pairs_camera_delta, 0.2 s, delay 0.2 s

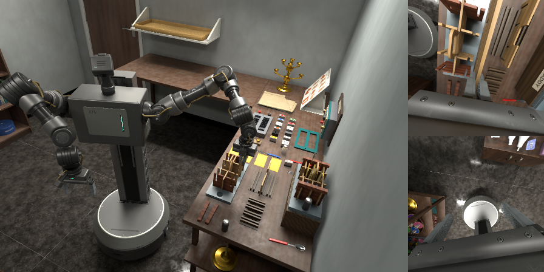R -548 246 1146, -6 81 59, -100 -7 0, 110. L 193 135 1308, -5 81 58, 91 27 -30, 5. Base. Camera 1063, 6 -81 -58

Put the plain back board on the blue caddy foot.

R: position x=+1 y=+0 z=+0 | L: position x=-33 y=+14 z=+2 rotation rx=+0.0 ry=-0.2 rz=+0.4 grip=-5 | base forward=+0 left=+0 turn_left=+0.0
